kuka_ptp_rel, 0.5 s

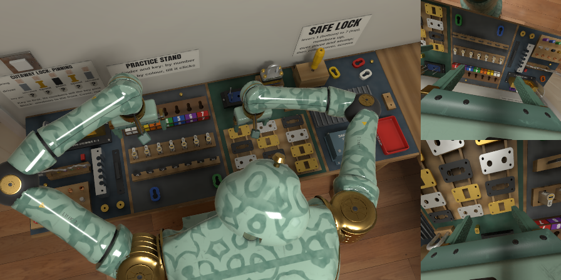R joints 88 34 -93 105 111 -102 101, 455 -134 83, 0 -1 -100, -4 100 -1, 88. L joints 136 46 -112 114 149 -104 94, 418 202 301, 0 -1 -100, 0 100 -1, 110. Torso joints 322. Base. Camera -12 98 1258, 35 -7 -93, -21 -98 0

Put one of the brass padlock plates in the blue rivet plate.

R: PTP_REL {A1 -4.04, A2 -5.95, A3 -0.70, A4 -7.23, A5 -4.82, A6 2.72, A7 -2.26}
